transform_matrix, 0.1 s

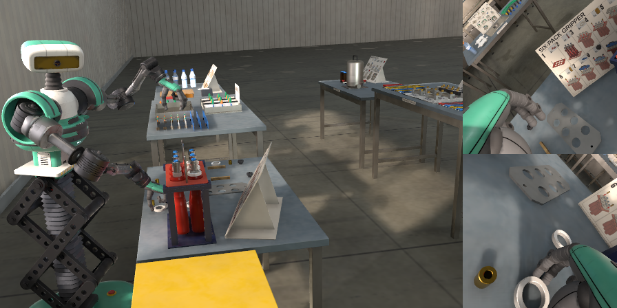R 383 97 14, 1 -1 -100, 86 52 0, 48, tips 15 13 124, 24 77 125, 6 75 125, -10 40 66, -21 39 60. L 430 300 418, -1 0 -100, -100 6 1, 58, tips 15 -10 124, 24 -83 126, 6 -83 125, -10 -40 66, -21 -39 59. Base. Camera 1000 -1754 799, -15 95 -28, 99 14 -5
right matrix: -0.515 0.857 0.006 0.383 0.857 0.515 -0.008 0.097 -0.010 0.001 -1.000 0.014; gripper: 0.048; thumb: 0.015 0.013 0.124; index: 0.024 0.077 0.125; middle: 0.006 0.075 0.125; ring: -0.010 0.040 0.066; little: -0.021 0.039 0.060
left matrix: -0.061 -0.998 -0.006 0.430 -0.998 0.061 -0.003 0.300 0.003 0.006 -1.000 0.418; gripper: 0.058; thumb: 0.015 -0.010 0.124; index: 0.024 -0.083 0.126; middle: 0.006 -0.083 0.125; ring: -0.010 -0.040 0.066; little: -0.021 -0.039 0.059
base: 0.000 0.000 0.000

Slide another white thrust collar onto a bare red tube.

right matrix: -0.515 0.857 0.007 0.382 0.857 0.515 -0.008 0.097 -0.010 0.002 -1.000 0.021; gripper: 0.032; thumb: 0.015 0.022 0.124; index: 0.023 0.074 0.125; middle: 0.006 0.072 0.125; ring: -0.010 0.040 0.064; little: -0.021 0.039 0.059
left thumb: 0.015 -0.011 0.124; index: 0.024 -0.084 0.125
